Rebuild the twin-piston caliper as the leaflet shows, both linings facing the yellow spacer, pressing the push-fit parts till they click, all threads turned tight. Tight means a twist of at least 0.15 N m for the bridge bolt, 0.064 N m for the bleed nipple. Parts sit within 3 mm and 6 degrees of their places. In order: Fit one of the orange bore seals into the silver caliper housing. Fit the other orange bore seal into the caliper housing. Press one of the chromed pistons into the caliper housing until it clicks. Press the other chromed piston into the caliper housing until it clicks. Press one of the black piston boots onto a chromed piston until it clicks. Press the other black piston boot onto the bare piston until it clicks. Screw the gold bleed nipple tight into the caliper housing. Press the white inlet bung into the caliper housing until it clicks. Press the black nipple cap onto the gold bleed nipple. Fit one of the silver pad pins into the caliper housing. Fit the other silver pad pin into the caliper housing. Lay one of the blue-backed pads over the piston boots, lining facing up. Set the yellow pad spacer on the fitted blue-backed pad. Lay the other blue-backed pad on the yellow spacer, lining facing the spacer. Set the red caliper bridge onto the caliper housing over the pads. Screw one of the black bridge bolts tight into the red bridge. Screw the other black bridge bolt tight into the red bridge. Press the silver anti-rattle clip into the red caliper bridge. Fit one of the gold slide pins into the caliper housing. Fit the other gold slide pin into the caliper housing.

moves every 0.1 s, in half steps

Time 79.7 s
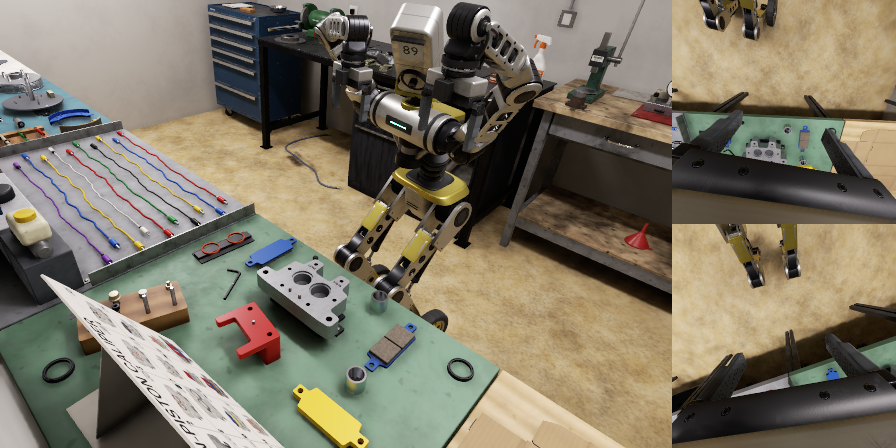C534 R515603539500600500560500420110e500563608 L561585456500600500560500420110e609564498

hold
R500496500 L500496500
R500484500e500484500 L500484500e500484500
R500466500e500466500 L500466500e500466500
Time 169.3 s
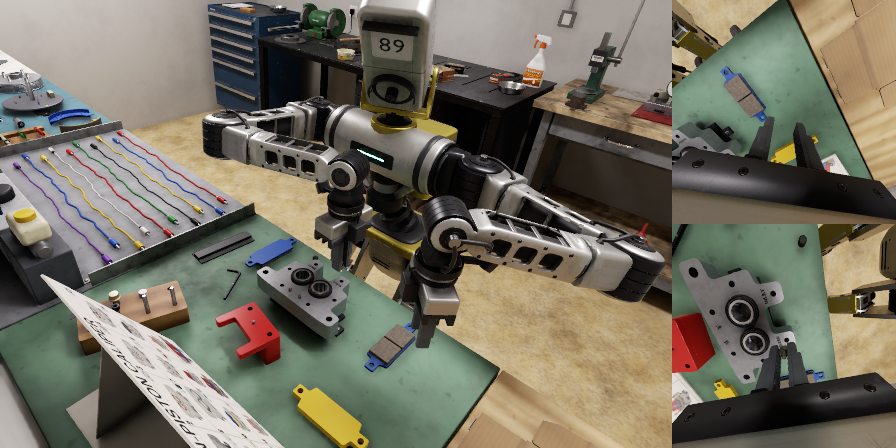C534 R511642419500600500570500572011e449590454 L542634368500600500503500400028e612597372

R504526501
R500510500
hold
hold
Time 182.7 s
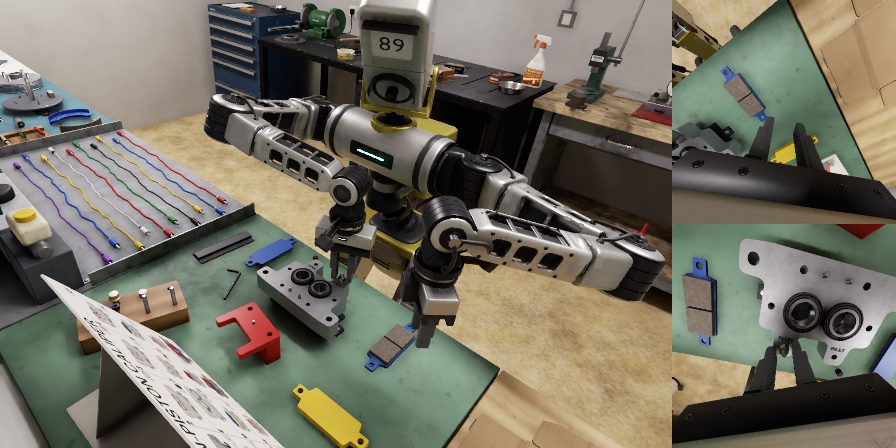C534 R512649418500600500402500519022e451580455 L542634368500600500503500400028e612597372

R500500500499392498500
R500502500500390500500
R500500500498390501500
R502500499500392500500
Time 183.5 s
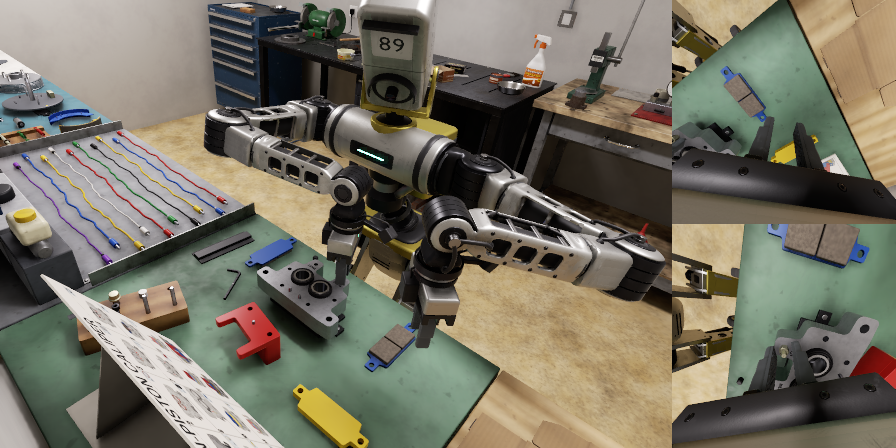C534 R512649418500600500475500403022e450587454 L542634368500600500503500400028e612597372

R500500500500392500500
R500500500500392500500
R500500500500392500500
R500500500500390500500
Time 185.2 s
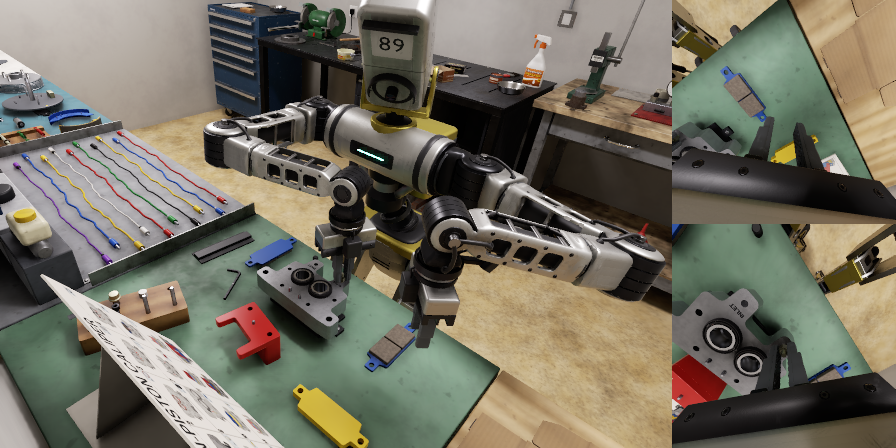C534 R512649418500600500593500537011e449593454 L542634368500600500503500400028e612597372

hold
R500500500500524500500
R500500500500568500500
R500500500500598500500e504488499
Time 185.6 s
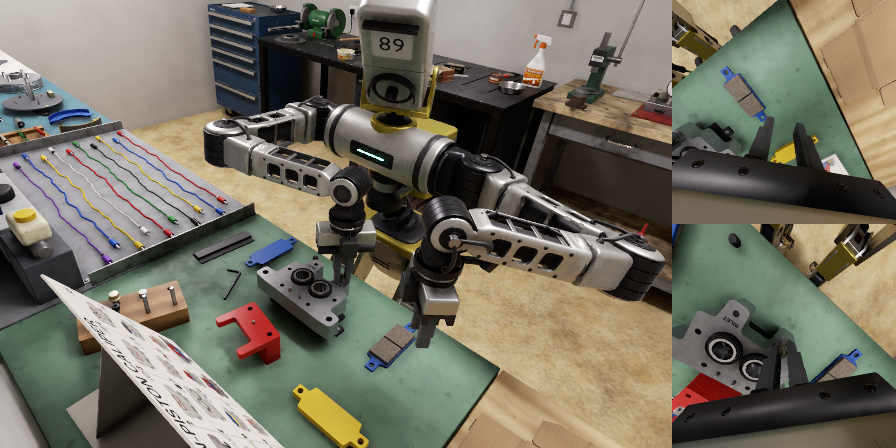C534 R512649418500600500600500505011e449593454 L542634368500600500503500400028e612597372

R500500500502608499500
R500500500502608499500
R500500500500608500500
R502500499500610500500
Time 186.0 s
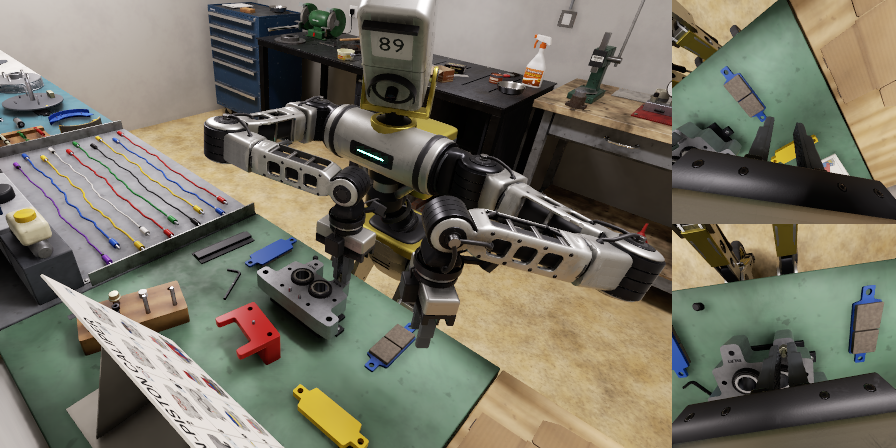C534 R512649418500600500573500432011e449591454 L542634368500600500503500400028e612597372

R502500499500610500500
R502500499500608500500
R502500499500608500500e502482501
R502500499500610500500
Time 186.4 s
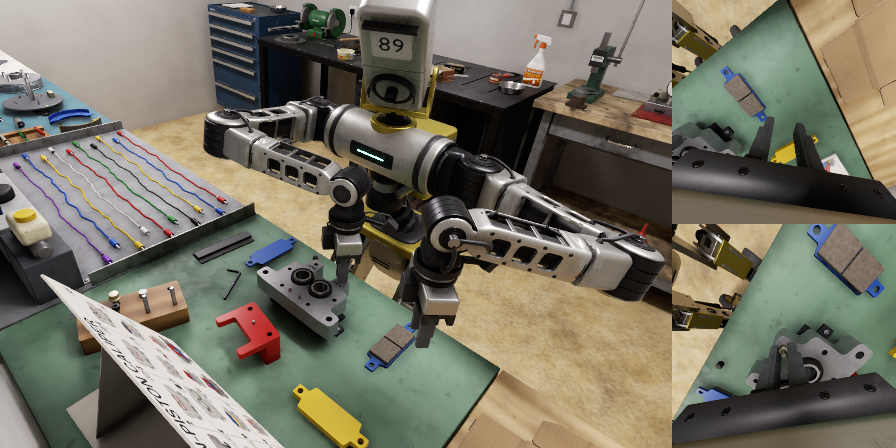C534 R512649419500600500502500400011e449588454 L542634368500600500503500400028e612597372

R502500499500610500500
R502500499500608500500
R502500499500608500500
R502500499500608500500
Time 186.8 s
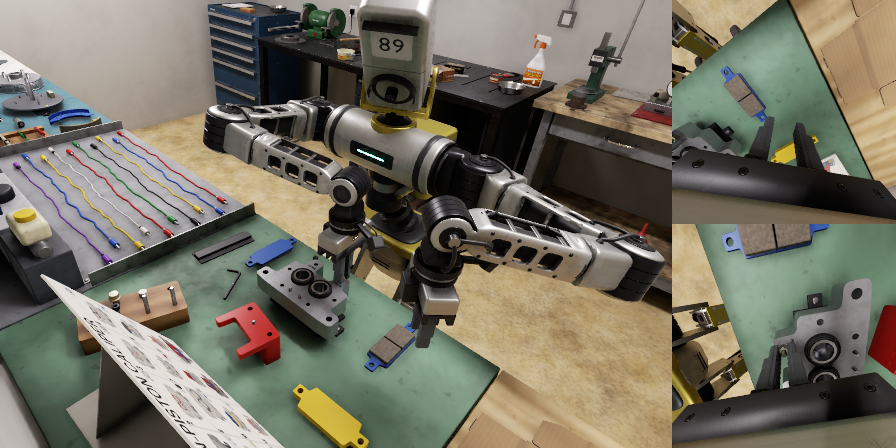C534 R512650419500600500437500423011e450586454 L542634368500600500503500400028e612597372

R502500499500610500500
R502498499500610500500
R501498498500608500500
R501498498500608500500
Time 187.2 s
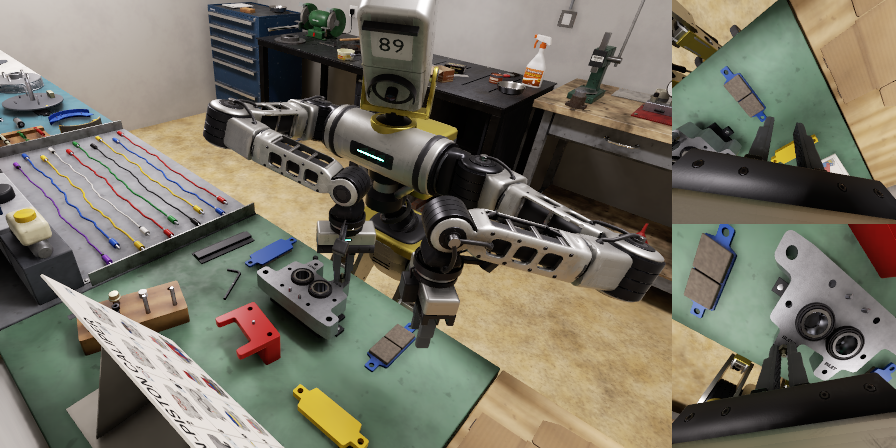C534 R512650419500600500400500502011e450583455 L542634368500600500503500400028e612597372

R501498498500610500500
R501498498500610500500
R499498498500608500500
R499498498500608500500e511476501
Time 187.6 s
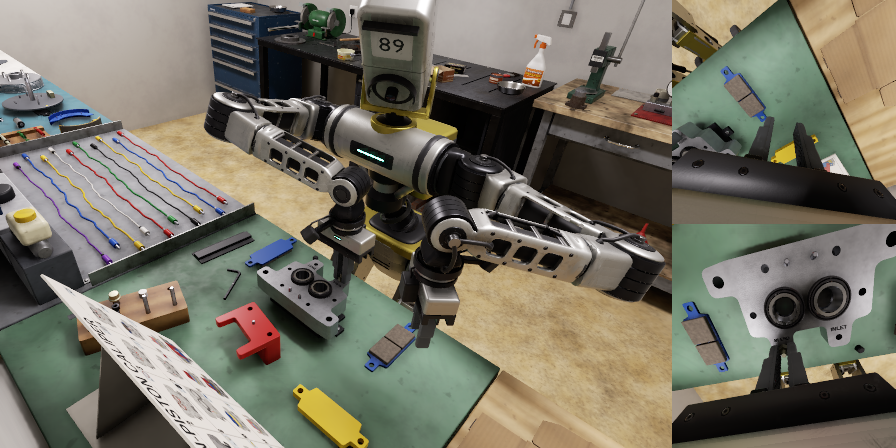C534 R512650419500600500432500574011e451579455 L542634368500600500503500400028e612597372

R499498498500610500500
R499498498500610500500
R500498500500608500500
R500498500500584500500
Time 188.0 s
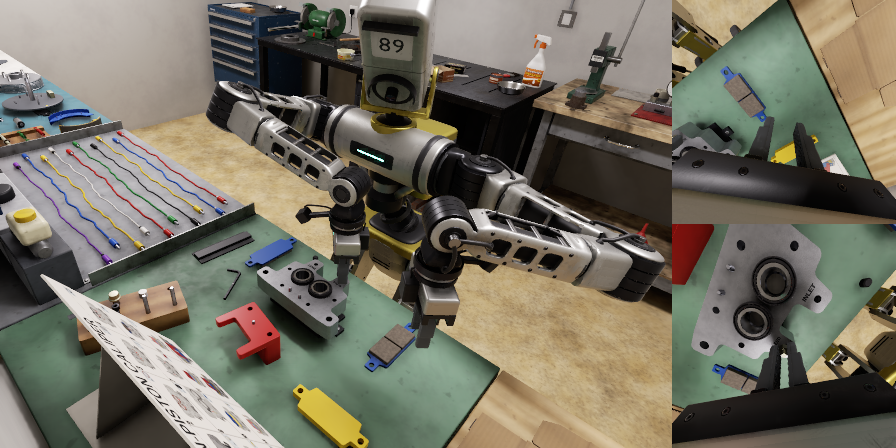C534 R512650419500600500504500600011e453574456 L542634368500600500503500400028e612597372

R500498500500542500500
R500498500500512500500
hold
hold
R500498500500500500511
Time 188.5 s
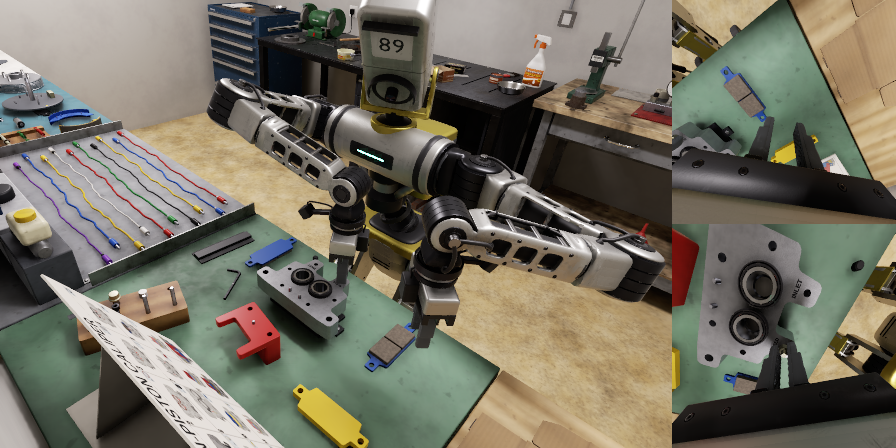C534 R512650418500600500515500599011e454573456 L542634368500600500503500400028e612597372

hold
hold
hold
R500500500500476500500
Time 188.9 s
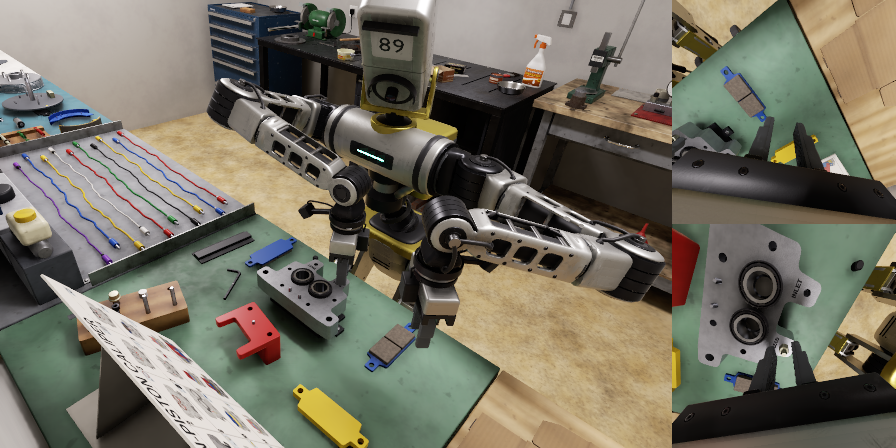C534 R512649418500600500515500599022e454573456 L542634368500600500503500400028e612597372

R500500500500432500500
R500500500500402500500
R500500500500392500500
R500502500500392500500
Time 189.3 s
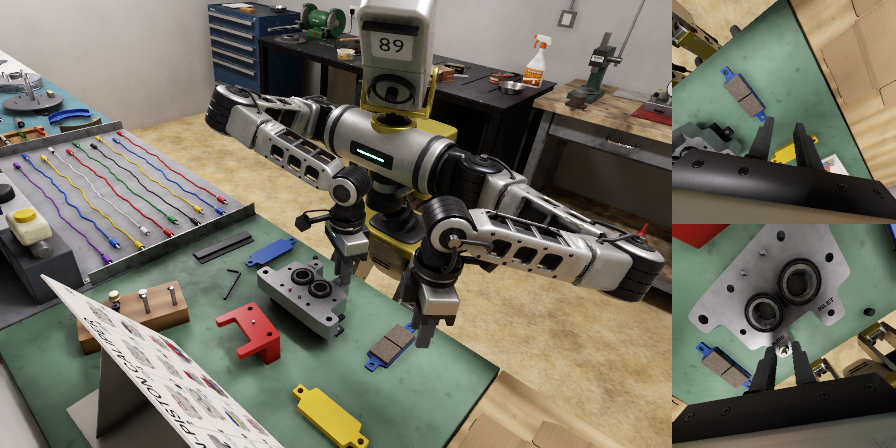C534 R512649419500600500455500589022e452577455 L542634368500600500503500400028e612597372

R500500500500392500500
R500500500500392500500
R500500500500390500500
R500500500500390500500
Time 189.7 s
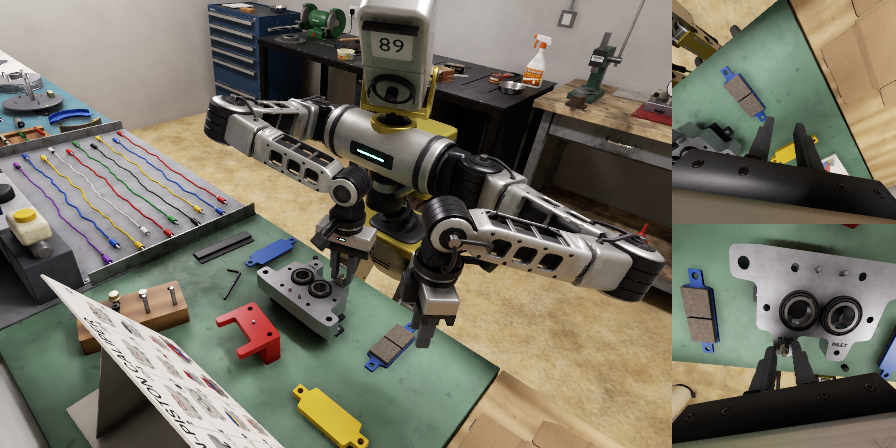C534 R512649418500600500404500529022e451581455 L542634368500600500503500400028e612597372

R500500500500392500500
R500500500498392499500
R500500500499390498500
R500500500500390500500
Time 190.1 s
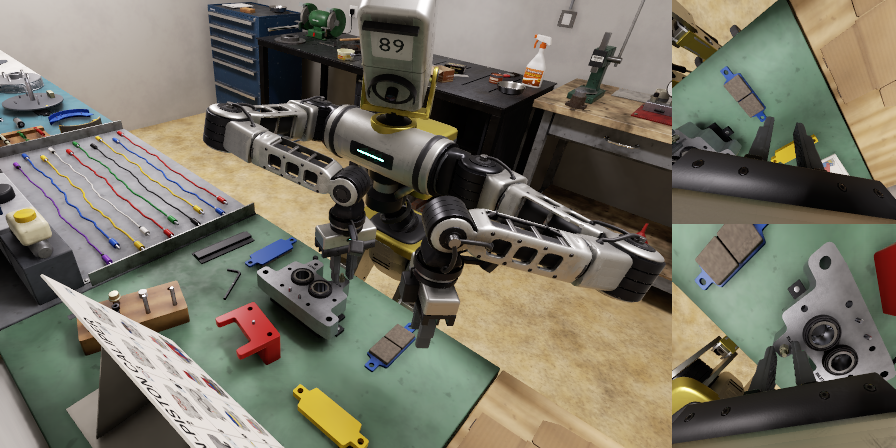C534 R512649419501600500413501451022e450585455 L542634368500600500503500400028e612597372

R500500500500392500500
R500500500500392500500e501506498
R500500500500392500500
R500500500498390501500
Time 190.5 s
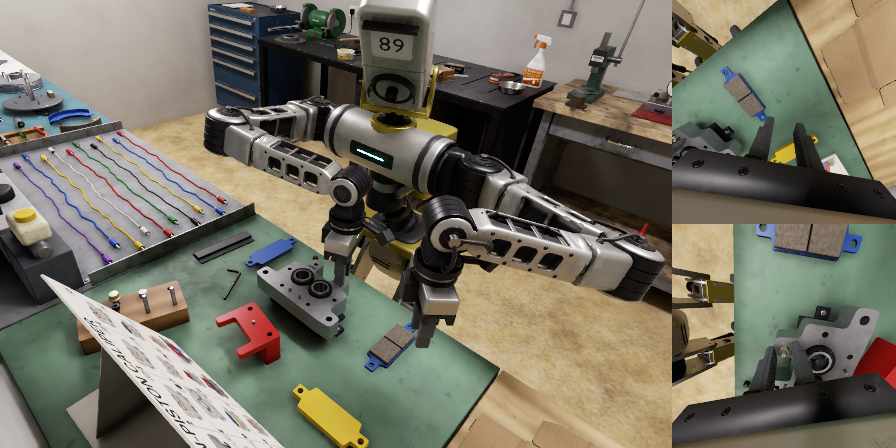C534 R512649418500600500474500403022e450587454 L542634368500600500503500400028e612597372

R500502500500390500500
R500500500500392500500
R500500500500392500500
R500500500500390500500
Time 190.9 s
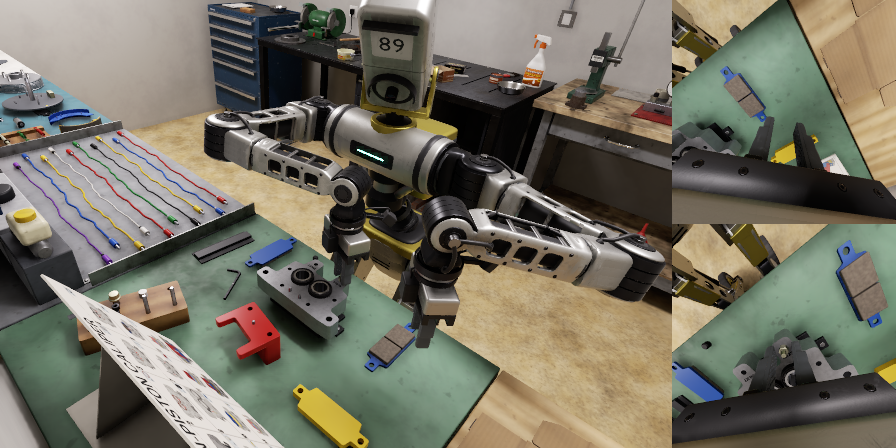C534 R512649418500600500543500410022e449590454 L542634368500600500503500400028e612597372

R500500500500390500500
R500500500500392500500
R500500500500392500500
R500500500500390500500
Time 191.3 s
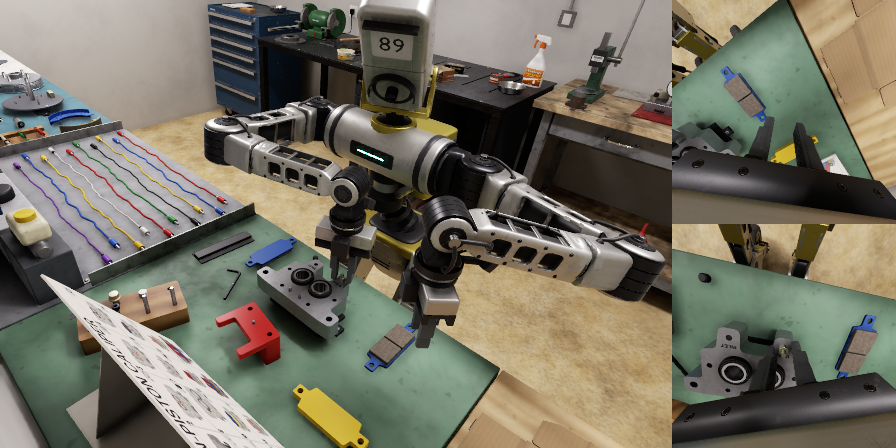C534 R512649418500600500598500478022e449592454 L542634368500600500503500400028e612597372

R500500500500390500500
R500500500500416500500
R500502500500458500500
hold
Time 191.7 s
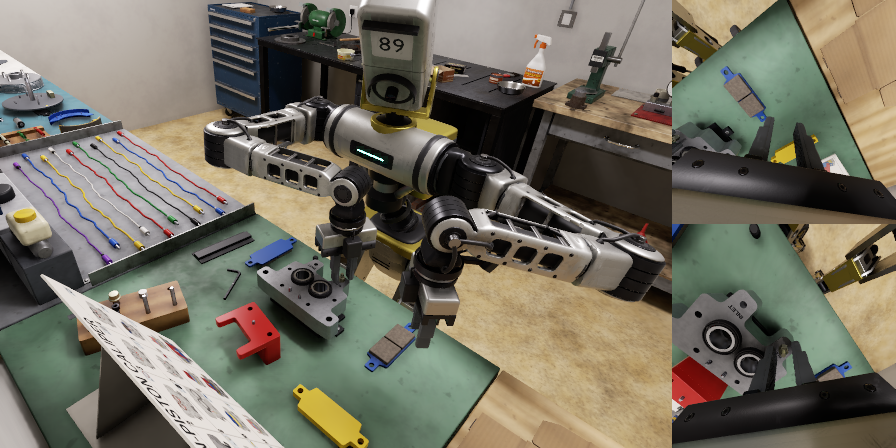C534 R512650419500600500593500536022e449593454 L542634368500600500503500400028e612597372

hold
hold
R500500500500500500485
hold
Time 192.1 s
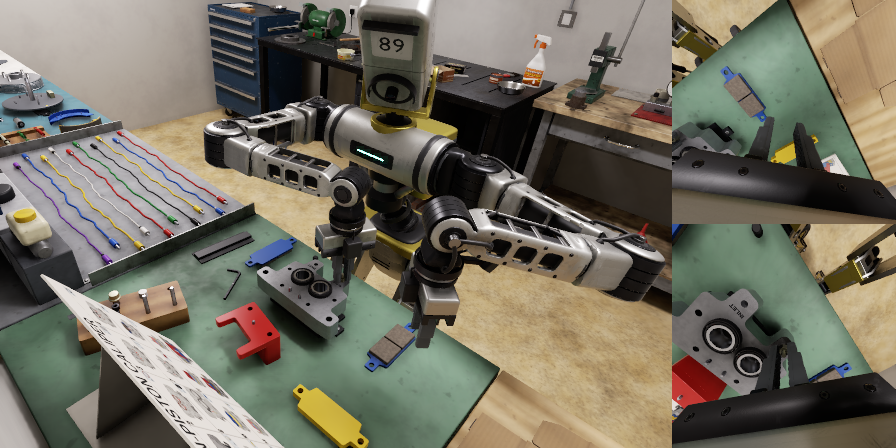C534 R512650418500600500593500537011e449593454 L542634368500600500503500400028e612597372

hold
hold
R500500500500524500500
R500500500500568500500
R500500500500598500500
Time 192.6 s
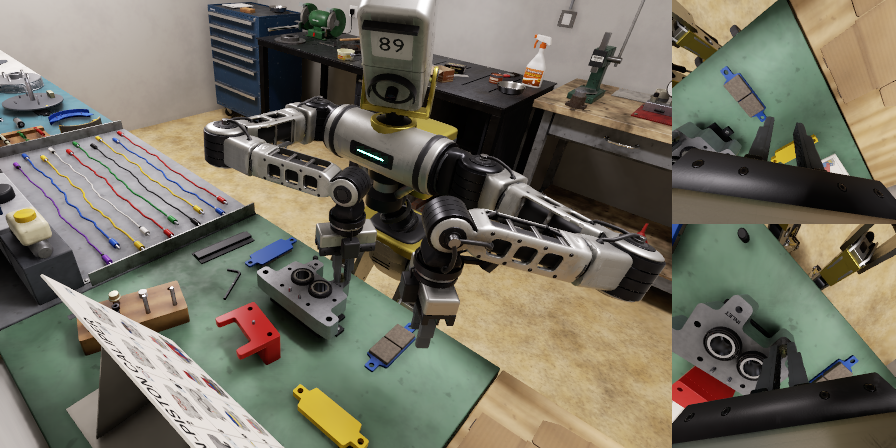C534 R512650418500600500597500524011e449593454 L542634368500600500503500400028e612597372

R500500500500608500500
R500500500500608500500e501484502
R500500500500608500500
R502500499500610500500
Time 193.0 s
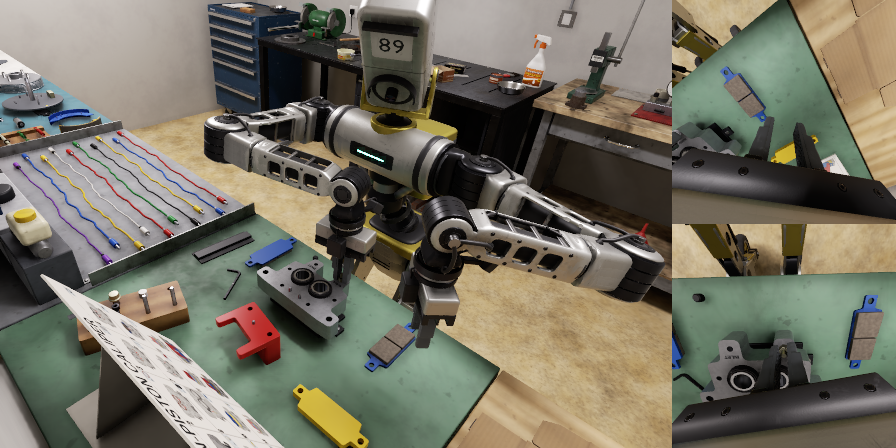C534 R512650418500600500586500448011e449590454 L542634368500600500503500400028e612597372

R502500499500610500500
R502500499500608500500
R502500499500608500500
R502500499500610500500
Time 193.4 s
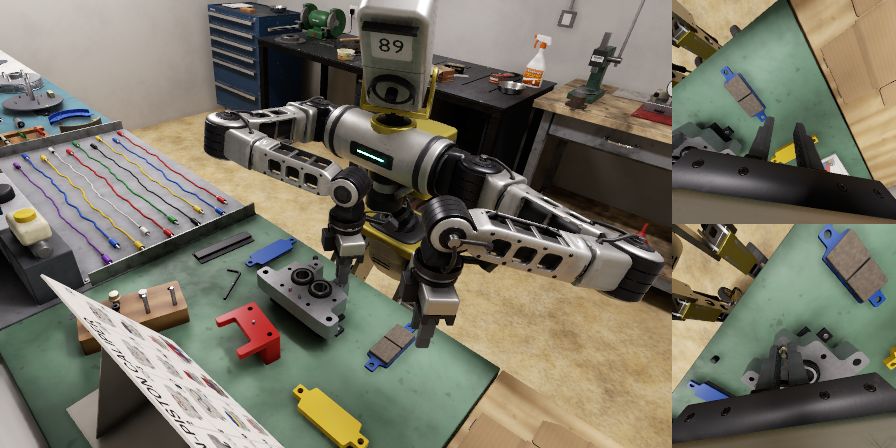C534 R512650418500600500522500402011e450589454 L542634368500600500503500400028e612597372

R502500499500610500500
R502500499500608500500
R502500499500608500500
R502498499500610500500
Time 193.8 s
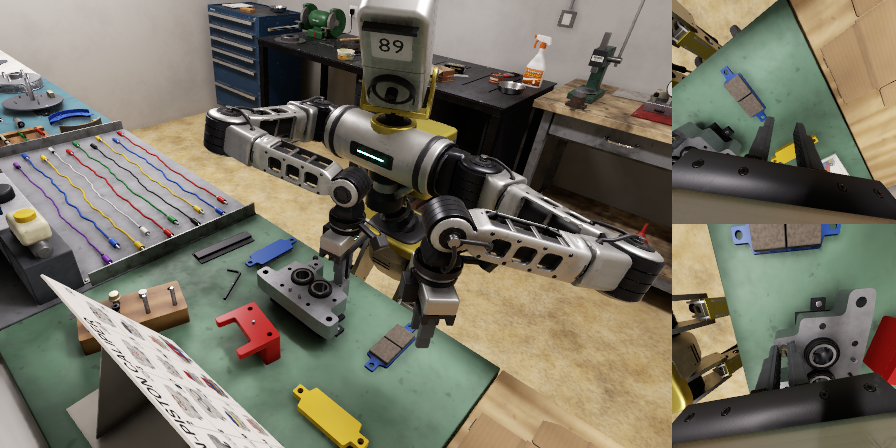C534 R512650419500600500445500417011e450586454 L542634368500600500503500400028e612597372

R502498499500610500500
R502498499500608500500
R502498499500608500500
R502498499500610500500
